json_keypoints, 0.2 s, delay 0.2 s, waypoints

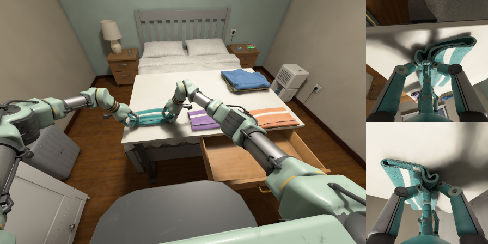R 664 -1 861, 19 38 -91, -89 47 1, 6, tips 0 -8 146, 11 10 146, -8 5 146. L 657 186 860, 19 -38 -91, 88 47 -1, 6, tips 0 11 146, 8 -8 146, -9 -5 147. Base. Head -8 48. Camera 106 -10 1433, 66 -9 -75, -14 -99 0
{"right": {"points": [641.1, -46.3, 970.0, 675.3, -6.7, 861.2, 652.7, 5.2, 861.4], "thumb": [0.0, -8.4, 146.0], "index": [11.1, 9.9, 146.1], "middle": [-7.5, 5.0, 146.0]}, "left": {"points": [634.0, 231.9, 968.3, 668.4, 192.4, 859.5, 645.6, 180.4, 859.8], "thumb": [0.0, 11.3, 145.7], "index": [8.1, -7.8, 146.2], "middle": [-9.0, -4.6, 147.1]}, "base": [0.0, 0.0, 0.000], "head": [-0.141, 0.836]}

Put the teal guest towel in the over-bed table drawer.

{"right": {"points": [643.2, -45.5, 996.5, 688.3, -12.6, 887.3, 643.6, 10.5, 887.4], "thumb": [0.0, 18.4, 127.0], "index": [-20.4, -11.8, 118.4], "middle": [23.6, -13.8, 116.5]}, "left": {"points": [636.3, 233.2, 992.5, 682.1, 200.0, 883.6, 636.5, 176.2, 883.8], "thumb": [0.0, -15.1, 128.5], "index": [-23.3, 14.0, 116.9], "middle": [24.9, 14.3, 116.2]}, "base": [0.7, 0.9, 0.000], "head": [-0.142, 0.836]}
